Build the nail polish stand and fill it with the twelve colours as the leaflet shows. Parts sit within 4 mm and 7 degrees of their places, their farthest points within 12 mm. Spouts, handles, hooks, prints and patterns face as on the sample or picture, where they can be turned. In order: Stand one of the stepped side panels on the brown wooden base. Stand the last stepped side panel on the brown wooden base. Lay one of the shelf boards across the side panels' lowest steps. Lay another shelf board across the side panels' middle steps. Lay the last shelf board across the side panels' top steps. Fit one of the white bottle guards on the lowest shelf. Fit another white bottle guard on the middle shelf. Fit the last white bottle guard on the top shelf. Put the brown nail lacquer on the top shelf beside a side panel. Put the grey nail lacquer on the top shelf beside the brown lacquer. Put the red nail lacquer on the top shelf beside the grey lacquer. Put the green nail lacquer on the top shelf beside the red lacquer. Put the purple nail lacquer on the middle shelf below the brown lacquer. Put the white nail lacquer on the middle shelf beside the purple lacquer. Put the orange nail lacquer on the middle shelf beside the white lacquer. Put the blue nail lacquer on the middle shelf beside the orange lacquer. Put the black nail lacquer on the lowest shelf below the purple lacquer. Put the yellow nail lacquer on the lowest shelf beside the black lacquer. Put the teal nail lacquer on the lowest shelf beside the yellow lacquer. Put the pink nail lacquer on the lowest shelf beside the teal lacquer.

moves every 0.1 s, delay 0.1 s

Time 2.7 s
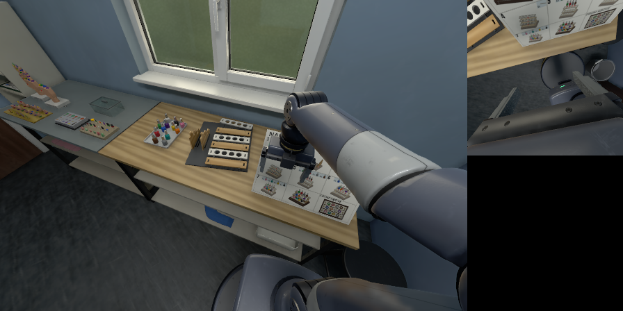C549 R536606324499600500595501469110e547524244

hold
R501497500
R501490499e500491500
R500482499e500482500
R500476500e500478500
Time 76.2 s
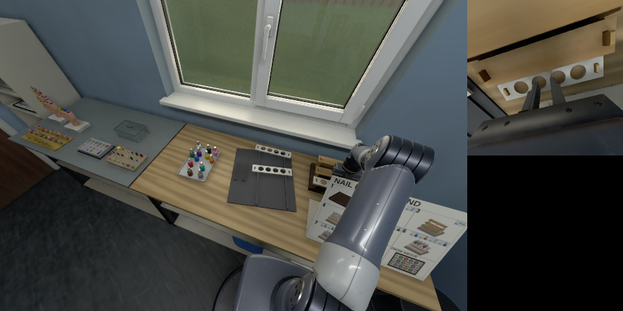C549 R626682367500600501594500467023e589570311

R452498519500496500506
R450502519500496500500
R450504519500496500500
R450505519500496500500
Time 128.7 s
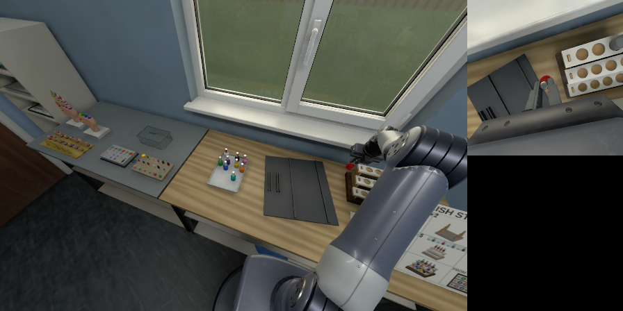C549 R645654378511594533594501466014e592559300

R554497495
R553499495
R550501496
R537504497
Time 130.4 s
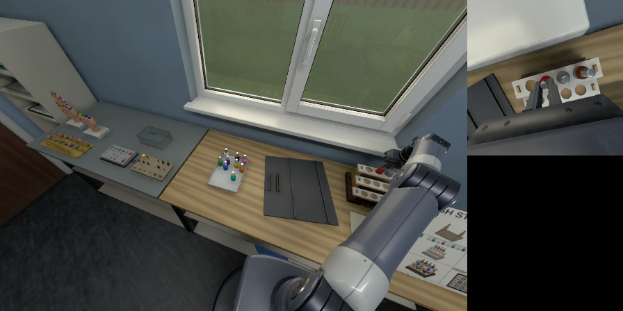C549 R681660375511594533594501466014e612587301

R499500499500500500514
hold
hold
hold
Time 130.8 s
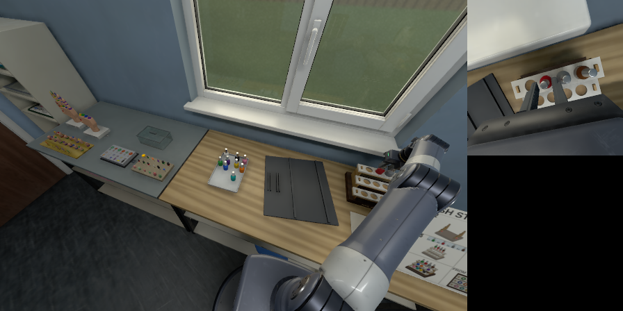C549 R681661375511594533594501466028e612587301

R499493500
R499483500
R494476500
R485476501
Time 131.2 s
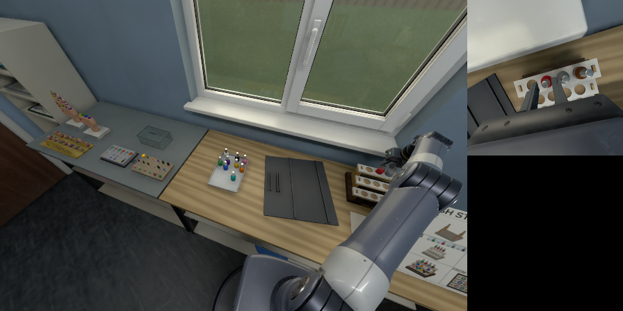C549 R680655376511594533594501466028e611584301

R471480503
R458488505
R449496507
R447503507
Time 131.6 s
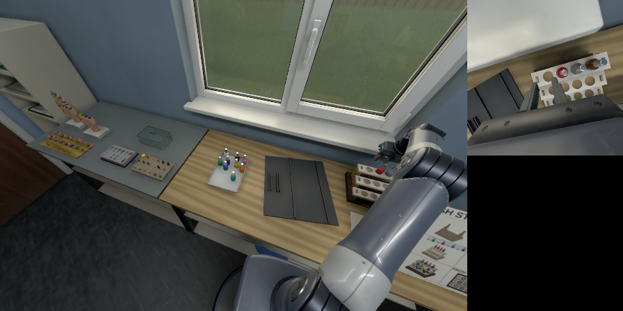C549 R667650378512594533594500466028e604572300

R446506507
R446507507
R447507507
R447507507
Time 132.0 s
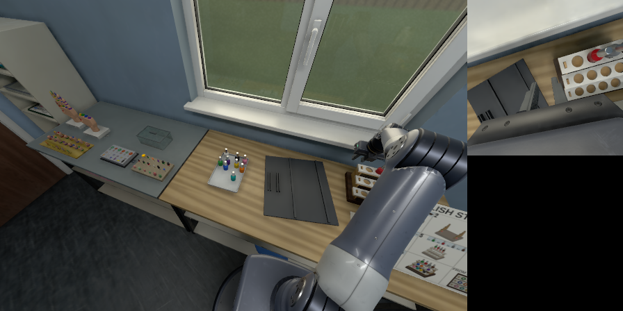C549 R641653381512594533594500466028e589558301

R447507507
R448507507
R448507507
R448507508
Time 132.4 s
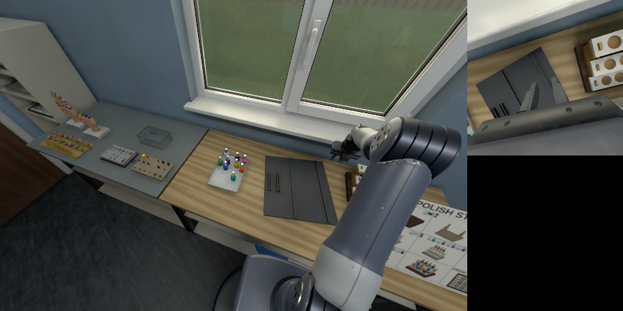C549 R620656384512594533594500465028e581554303

R448507508
R447507507
R448507507
R448507507
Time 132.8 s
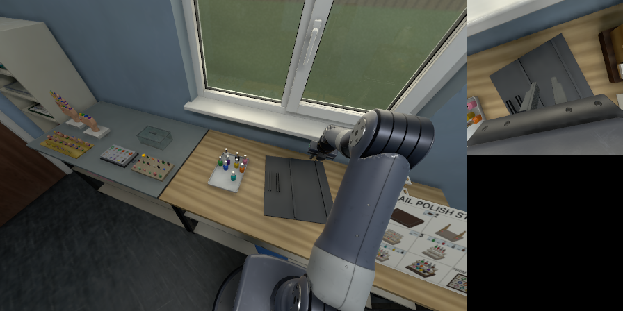C549 R595660388512594533594500465028e568551306

R448507507
R447507507
R448507507
R448507507
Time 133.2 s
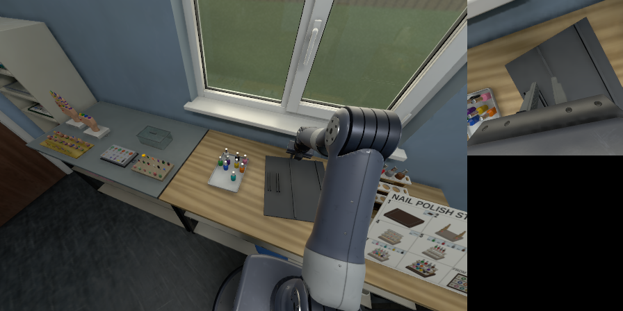C549 R572664391512594532594500465028e556552310

R448507508
R449507507
R448508507
R448507507
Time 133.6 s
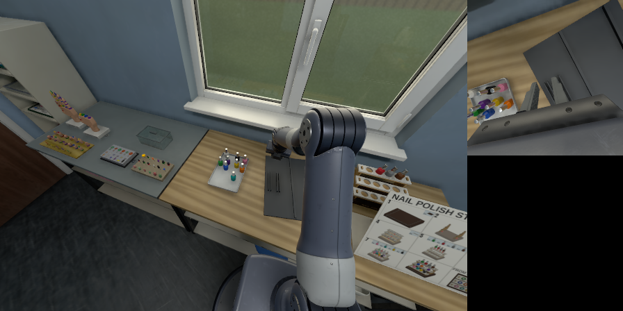C549 R552667394512594532594500465028e548554312

R448507507
R448507507
R449507507
R448507508
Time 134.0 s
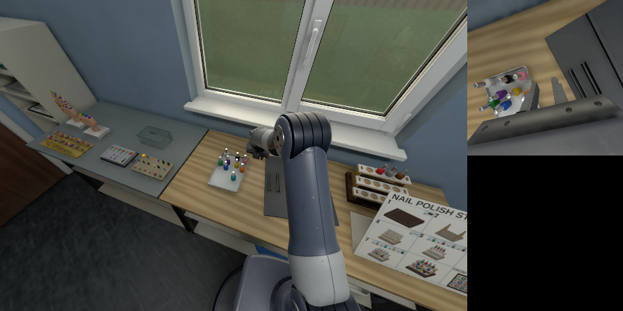C549 R526671398512594532594500465028e533560316

R449507507
R449507507
R448507507
R448507508
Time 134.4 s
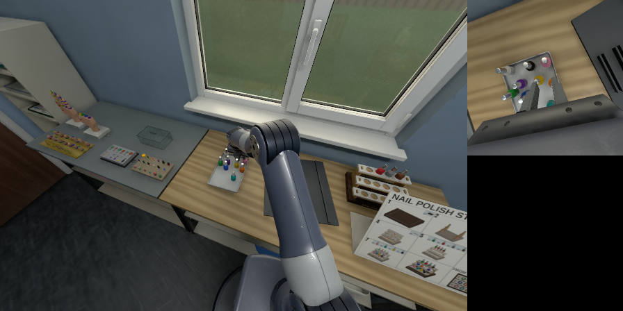C549 R506674400512594532594500465028e523566318

R450506508
R452506507
R460505505
R471504503
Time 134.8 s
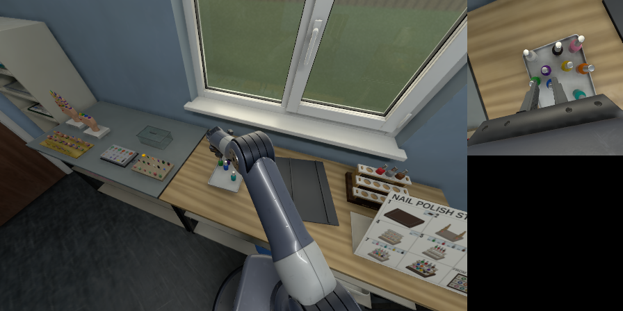C549 R483678404512594532594500465028e510579320

R483502502
R493500500
hold
hold
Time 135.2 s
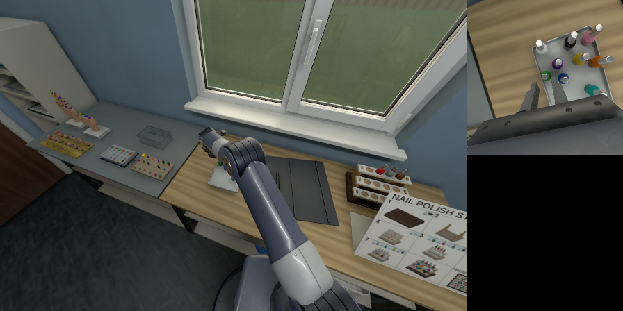C549 R478678404512594532594500465028e507583320

hold
R502508503
R504517506
R504520507
R503516505
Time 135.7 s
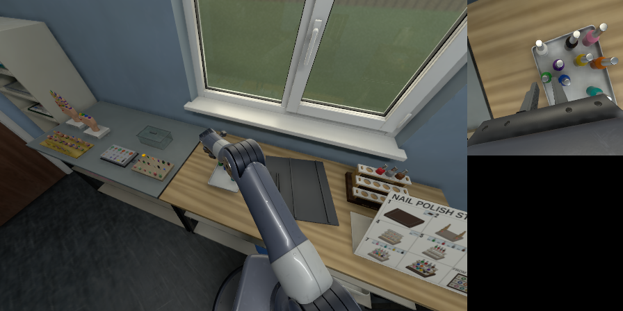C549 R479683406512594532594500466028e507588322

R502510502
hold
hold
R501498499501500500481
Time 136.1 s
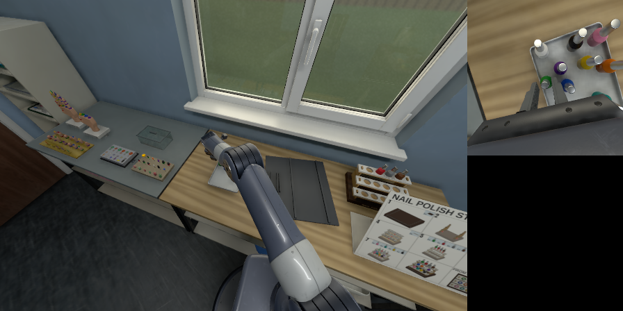C549 R479687407511594532594500466028e507591323

hold
hold
hold
hold
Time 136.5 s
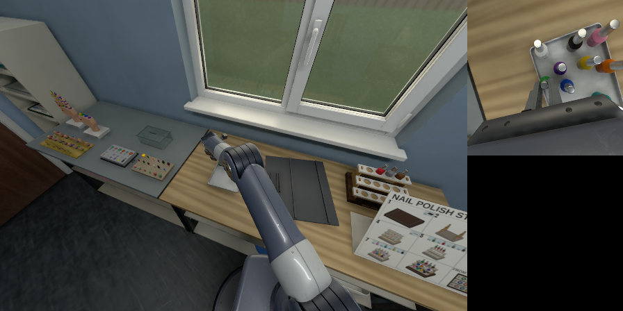C549 R479687407512594533594500466015e507590323

hold
R501497499
R501488499
R500477499
R500466499
